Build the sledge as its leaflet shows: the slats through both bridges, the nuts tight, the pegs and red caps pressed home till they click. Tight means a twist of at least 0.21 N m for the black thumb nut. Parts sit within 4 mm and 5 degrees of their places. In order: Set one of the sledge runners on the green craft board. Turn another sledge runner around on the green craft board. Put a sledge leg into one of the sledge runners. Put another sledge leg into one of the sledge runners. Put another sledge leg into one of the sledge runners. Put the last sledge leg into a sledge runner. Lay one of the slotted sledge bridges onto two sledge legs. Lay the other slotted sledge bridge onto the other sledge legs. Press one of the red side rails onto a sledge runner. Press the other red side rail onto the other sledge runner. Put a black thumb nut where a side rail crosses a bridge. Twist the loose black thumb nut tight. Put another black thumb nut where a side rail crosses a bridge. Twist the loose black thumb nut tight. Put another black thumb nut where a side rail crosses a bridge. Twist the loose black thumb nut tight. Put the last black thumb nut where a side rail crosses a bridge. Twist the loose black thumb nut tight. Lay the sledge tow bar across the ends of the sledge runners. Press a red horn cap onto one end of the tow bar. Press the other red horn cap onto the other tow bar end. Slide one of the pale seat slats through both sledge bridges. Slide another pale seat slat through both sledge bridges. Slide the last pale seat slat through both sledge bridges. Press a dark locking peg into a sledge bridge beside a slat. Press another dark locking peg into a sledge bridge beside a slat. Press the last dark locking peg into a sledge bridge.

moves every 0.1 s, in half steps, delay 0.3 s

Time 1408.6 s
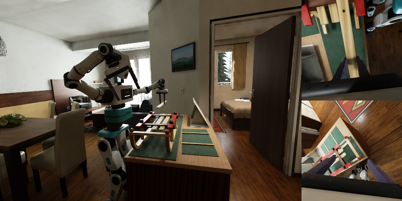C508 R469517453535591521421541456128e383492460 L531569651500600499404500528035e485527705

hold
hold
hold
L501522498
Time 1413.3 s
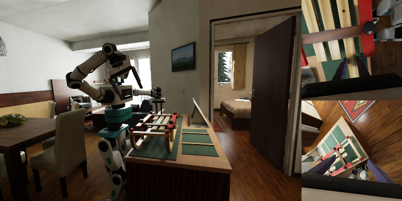C508 R472517454535591522422541454128e386492460 L518589609500600500404500527035e505537683

L496500494
hold
hold
L500498500500502500500
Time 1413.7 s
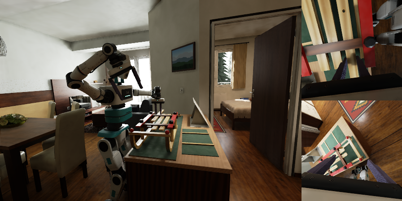C508 R472517454535591522422541454128e386492460 L516588601500600500404500527035e509538674

hold
hold
hold
L499500502500500500512
hold
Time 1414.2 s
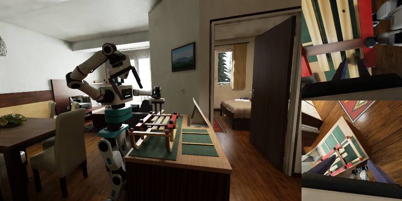C508 R471517454535591522422542454128e386492460 L516588601500600499404501528035e509538674

hold
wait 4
L503502516
L507502536
L513504552
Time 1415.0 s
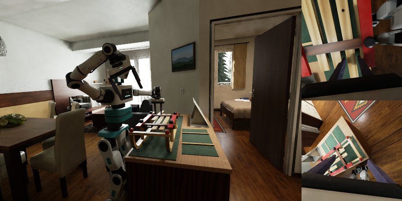C508 R471517454535591522422542454128e386492460 L516588601500600499404500528047e509538675

L517504560499500502506
L519504567
L520504576497500501515
L523506585496500501500
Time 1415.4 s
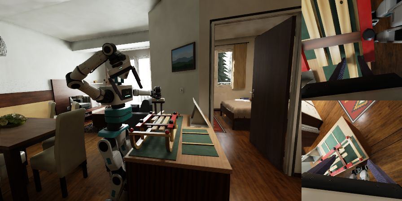C508 R471517454535591522422542454128e386492460 L518589608500600499404501528047e506537681

L526506595496498501500
L527506599497498501500
L529506600498500499500
L524506583
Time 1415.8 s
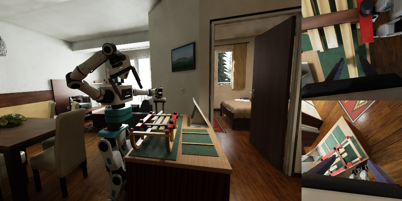C508 R471517454535591522422542454128e386492460 L522590625499600497404500528062e495536695

L517504564
L511502537
hold
hold
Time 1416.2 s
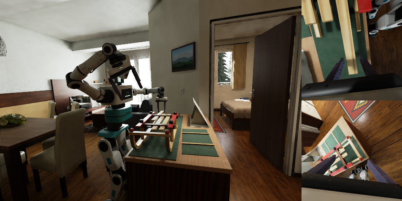C508 R471516454535591522422542454128e386492460 L528591646499600495404500527062e482532707

L500500500500500500460
L500500500500500500460
L500500500500500500460
hold
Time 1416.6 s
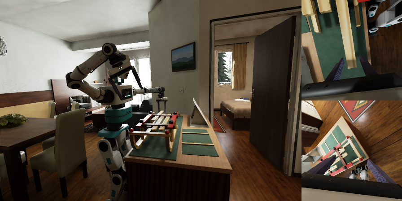C508 R471517454535591522422542454128e386492460 L530592650499600495404500527062e479531709

L500500500500500500460
L500500500500500500461
hold
hold
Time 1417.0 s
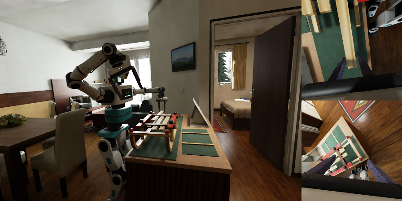C508 R471517454535591522422542454128e386492460 L530592650499600495404500527036e479531709

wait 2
L496492486504500499500
L492486472507500498500
L489486461507500498500
L486490451
L482496438
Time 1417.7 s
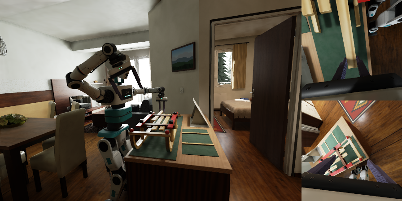C508 R471516454535591522422542454128e386492460 L529591649499600496404500527035e480531708

L479500426e543508465
L483500436
L487498454
L493500477
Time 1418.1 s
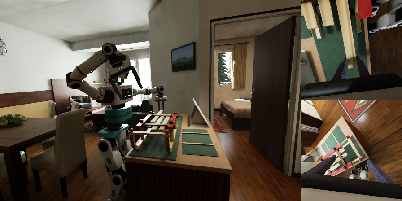C508 R471516454535591522422542454128e386492460 L526589638501600500404501527035e488534702

L496500492
hold
hold
hold
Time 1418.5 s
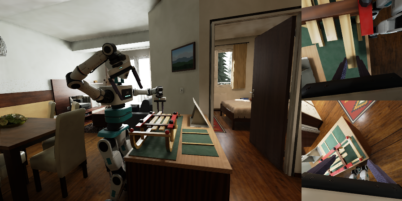C508 R471516454535591522422542454128e386492460 L523589628500600500404500527035e494535696

L499498496
L497498491
L497500491
L497500491
L497500491
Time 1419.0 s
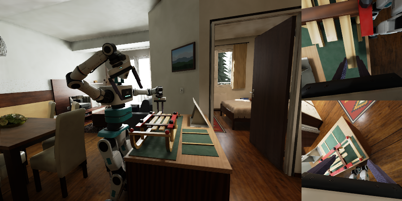C508 R471516454535591522422542454128e386492460 L523589627500600500404500527035e494535696

L497498489497502501500
L497498489
L497500491
L495500490
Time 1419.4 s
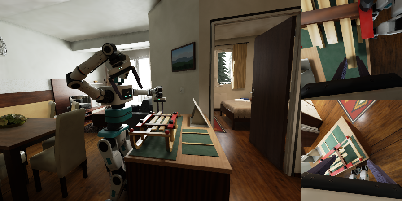C508 R471517454535591522422542454128e386492460 L523589625500600500404500527035e496535695

L495500490
hold
hold
hold
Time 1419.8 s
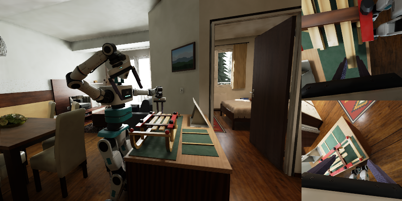C508 R471517454535591522422542454128e386492460 L522589623500600499404500527035e497536693

L494498486
L491498470
L486500451
L482500440
L481498435
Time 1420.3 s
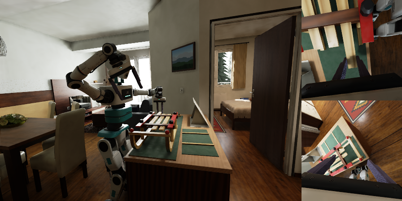C508 R471516454535591522422542454128e386492460 L522589622500600499404500527035e498536692

L480498437
L484498451
L488500465
L493500481
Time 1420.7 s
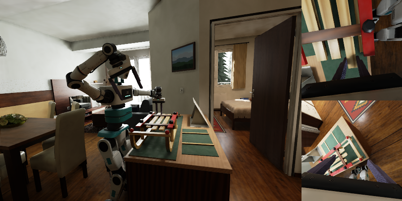C508 R472517454535591522422541454128e386492460 L518589608500600500404500527035e507538679

hold
hold
hold
L497498497
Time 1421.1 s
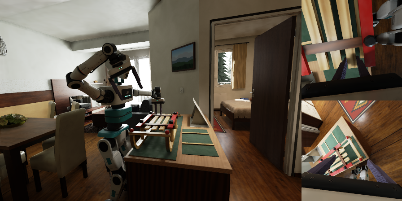C508 R472517454535591522422542454128e386492460 L516589602500600500404500527035e509539675

L496498494
L496498492
L496500492
L496500494
L496500494
L496498492
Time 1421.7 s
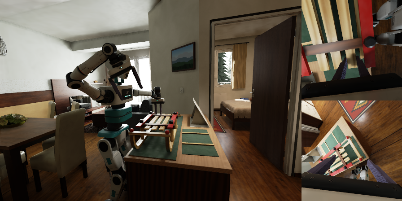C508 R472517454535591522422542454128e386492460 L516589601500600499404500527035e509539674

L500500500
L498500499
hold
L498498499
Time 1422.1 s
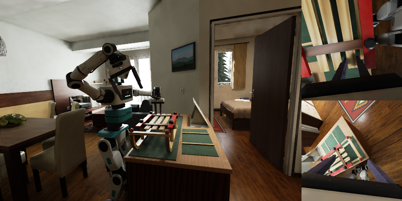C508 R472516454535591522422542454128e386492460 L516589600500600500404500527035e509539673

hold
hold
L498500499500500500510
L498498499500500500509
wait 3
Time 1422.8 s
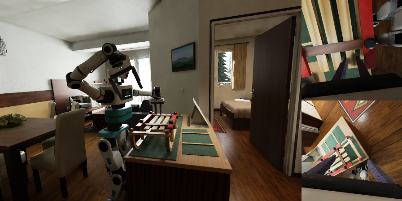C508 R471516454535591522422542454128e386492460 L516589600500600500404500527035e509539674

L499500502
hold
hold
hold
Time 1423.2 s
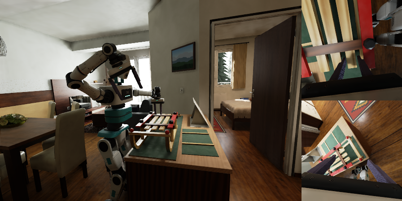C508 R471517454535591522422542454128e386492460 L515589600500600499404500527045e509539673

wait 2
L503478503500502500500e502480501
L505456510500504500500e501458509
L515460532500510500500e490448530
L524476556500518500496e476462549
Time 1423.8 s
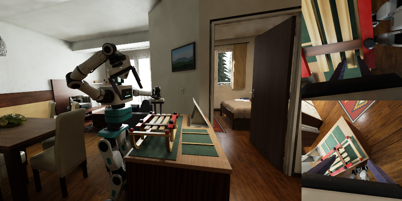C508 R471517454535591522422542454128e386492460 L515588601500600499404500527044e509539674

L534492576500524500500
L541508589500528500493
L542518593500530500500
L542522591500530500497
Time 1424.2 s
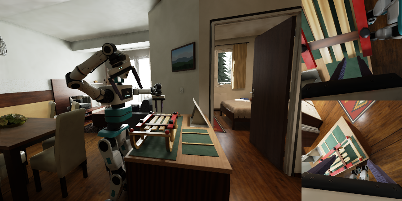C508 R471516454535591522422542454128e385492459 L521581612500600499408500539043e505530684

L542524591502530501500
L542522591503532499500
L542522593501532498500
L542522593501530498500
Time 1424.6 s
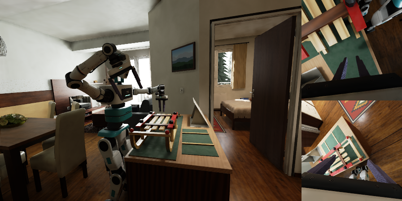C508 R471517454535591522422542454128e385492459 L529585630499600499418500557034e496530695

L542522591501530498500
L542524591500530500500
L542524591500530500500
L542522591501530498500
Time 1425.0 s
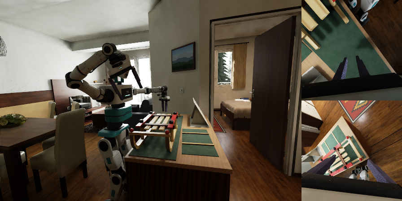C508 R471516454535591522422542454128e385492459 L538590650500600499433500574034e487530703

L542522591503530499500
L544522592503530499500
L542524591501530498500
L542524591501530498500
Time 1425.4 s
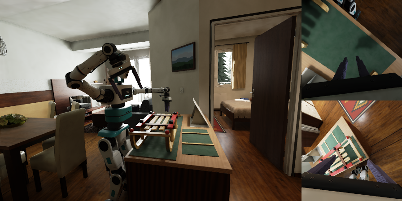C508 R471517454535591522422542454128e385492459 L548595671499600499452500588034e482530707

L544522592501532498500
L542522591501532498500
L543524589503530499500
L543522583503528499500
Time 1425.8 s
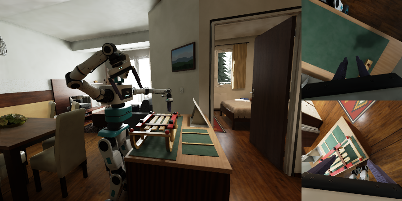C508 R471516454535591522422542454128e385492459 L558601694499600499476501597034e485532705

L532516563501522498500
L521510540503514497500
L512504521503508497500
L508502509
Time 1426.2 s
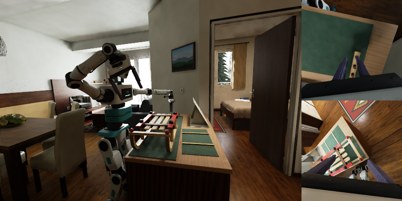C508 R471517454535591522422542454128e385492459 L566605710499600499495501600034e491534699

hold
L502500501
hold
hold
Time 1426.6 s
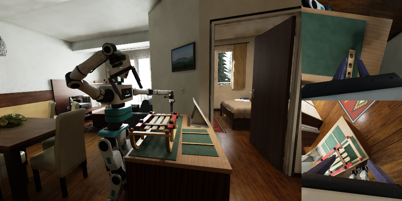C508 R471517454535591522422542454128e385492459 L568606715500600500500500600034e495534695

hold
L504518499
L506536500
L503544499
L500540500500502500500
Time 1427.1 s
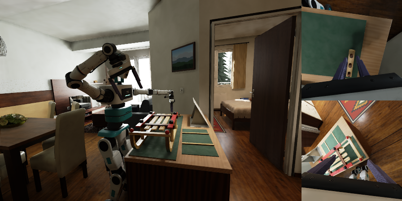C508 R471517454535591522422542454128e385492459 L568607715500600500500500600034e495534695

L499524502
hold
hold
L501498498500500500466
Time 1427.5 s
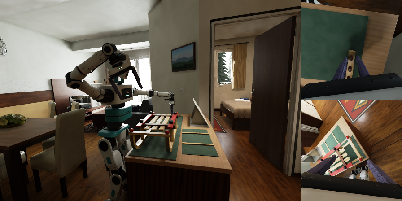C508 R471517454535591522422542454128e385492459 L568616715500600500501500600034e497538692

L500500500
hold
hold
hold
hold
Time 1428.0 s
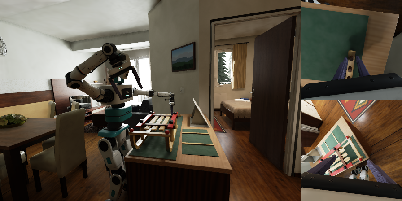C508 R471517454535591522422542454128e385492459 L568616715500600500501500600024e498538692

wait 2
L501474496
L500450487500502500500
L493444464500510500500
L488452438499516502500
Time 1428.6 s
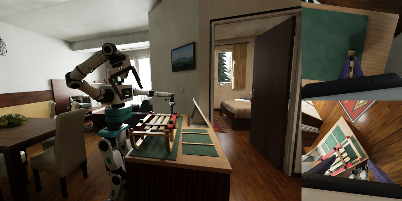C508 R471517454535591522422542454128e385492459 L568616715500600500501500600015e498538692

L486460418499520502500
L485466403497524501500
L482470398497526501500
L482470398497526501500
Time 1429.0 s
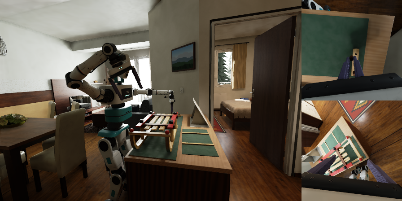C508 R471516454535591522422542454128e385492459 L567604705500600501509499600015e491533699

L485468396497526501500
L485468396497526501500
L485468396499526502500
L486470399499526502500
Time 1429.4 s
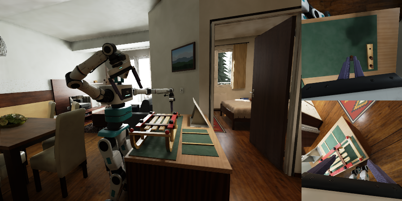C508 R471517454535591522422542454128e385492459 L564598686500600501526499596015e490532701

L486470399499524502500
L484468398497524501500
L484468398498526499500
L484468398500526500500e534490458
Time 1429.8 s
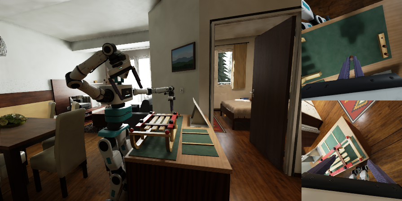C508 R471517454535591522422542454128e385492459 L560590660500600501547499588015e496532695

L484470400499526502500
L486470401499526502500
L486470399500526500500
L484468398500526500500e533472441
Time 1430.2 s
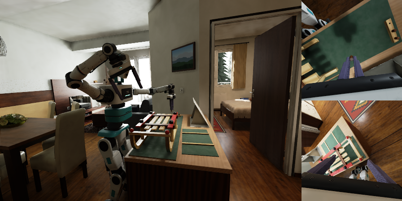C508 R471516454535591522422541454128e385492459 L557582638500600500563500577015e503531686

L484468398498524499500e532464439
Re500500500 L486468399497524501500e527462435
L486470401499526502500e523464430
L484468400500526500500e520458424
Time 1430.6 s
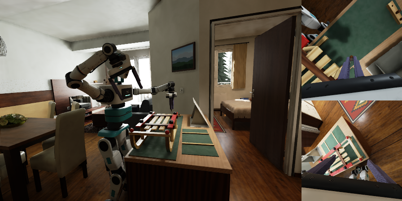C508 R471517454535591522422542454128e385492459 L553576615500600501577499563015e511526672

L484468398498526499500e514462423
L484470398498526499500
L486480399498526499500
L485490396498526499500
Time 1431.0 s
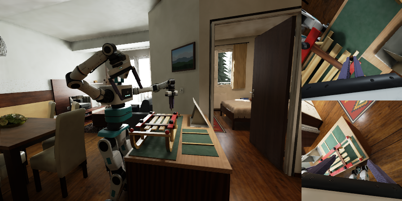C508 R472516454535591522422541454128e385492459 L550568593499600501588500547015e516517655

L484510398498524499500
L486524405499524497500
L490526427499518497500
L493518449498512499500
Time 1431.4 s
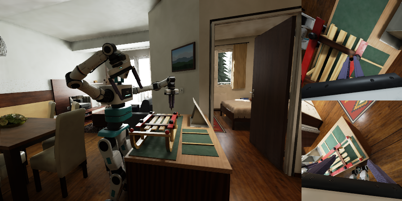C508 R471516454535591522422542454128e385492459 L546565570499600500596501528015e516515634

L496508473
L498502493500502500500
hold
hold
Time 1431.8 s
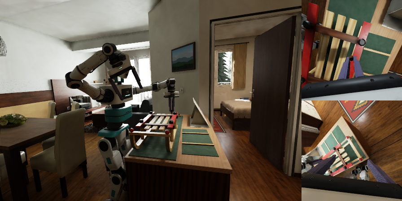C508 R471517454535591522422542454128e385492459 L544570556499600500599501517015e514516624

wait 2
B500500496
B500500485
B500500470
R497500497 L499500497 B500500456
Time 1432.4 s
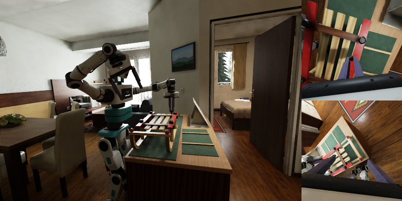C508 R471517454535591522421542454128e385492459 L544570555499600500599501516015e514516623

L499500496 B500500444
R496500499 B500500436
L498500499501502498500 B500500432
L498500499 B500500432
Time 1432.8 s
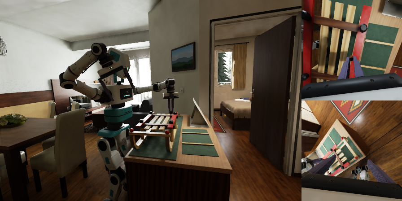C508 R457517448537591518417542462128e375492462 L540570541499600500600501506015e517516614

B500500436
B500500443
B500500454
R502500501 L502500501 B500500467
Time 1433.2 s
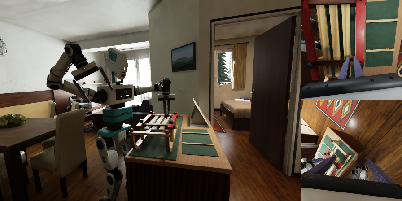C508 R426516441541591510411542480128e349492471 L527570515500600501599500484015e519516591

R504500501 B500500483
L503500503497498501500
R504500501
hold
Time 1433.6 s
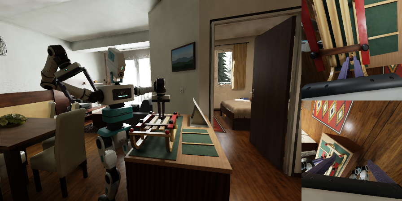C508 R407517440542591505410542492128e333492481 L516570500500600501596500471015e518516575

hold
hold
hold
hold
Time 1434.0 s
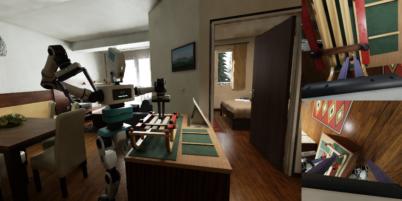C508 R408517440541591505409542492128e332492482 L517570501500600500596500472015e519516575

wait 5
L502512501
L503522503
L505528504
L506530502
